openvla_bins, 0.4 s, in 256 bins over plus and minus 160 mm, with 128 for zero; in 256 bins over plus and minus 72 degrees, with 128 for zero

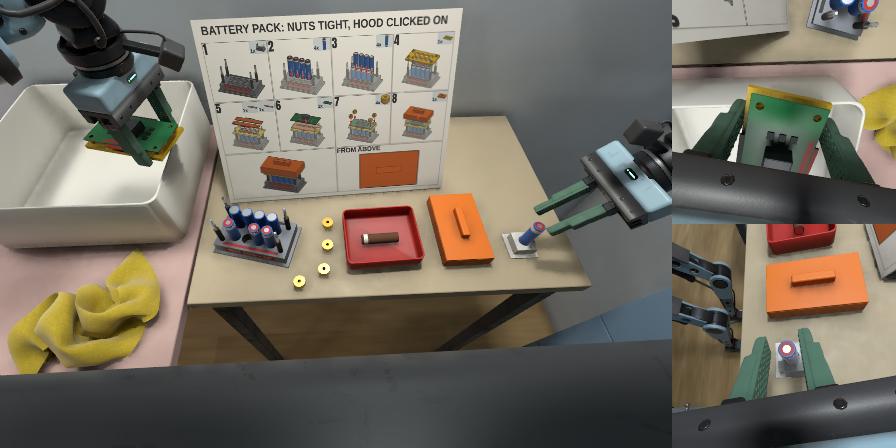R 334 -9 488, -69 48 54, -18 -84 52, 28. L -277 -130 481, 0 53 85, -21 83 -51, 69. Base. Head -3 58. Camera 1298, 0 -54 -84

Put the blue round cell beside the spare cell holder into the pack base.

126 134 137 128 128 128 65 128 128 128 128 128 128 141 128 128 128 128 128
